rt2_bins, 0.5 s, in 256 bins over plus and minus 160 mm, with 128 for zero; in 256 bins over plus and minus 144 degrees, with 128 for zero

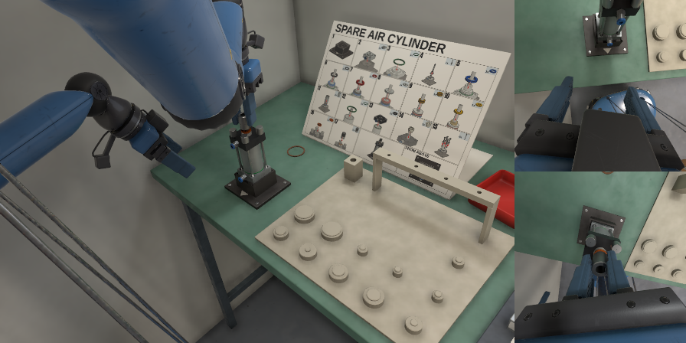R 496 142 993, 0 -1 -100, 31 -95 0, 23. L 354 205 954, 46 -20 -86, -39 -92 0, 80. Base. Camera -8 -416 1431, 53 58 -61, 64 -75 -15

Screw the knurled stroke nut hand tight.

0 128 128 126 128 128 79 207 128 128 128 128 128 128 38 128 128 128
